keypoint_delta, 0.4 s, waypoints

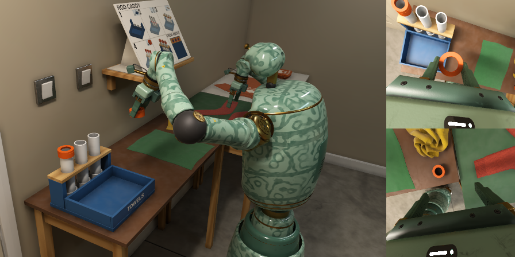R 248 630 1721, -18 98 8, 43 1 90, 110. L -163 485 1168, -40 90 18, 40 0 92, 51. Base. Camera 805, 3 42 91, 100 -7 0

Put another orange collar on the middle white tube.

R500500500500500501500500501 L374552471461494471499493481 B500500500
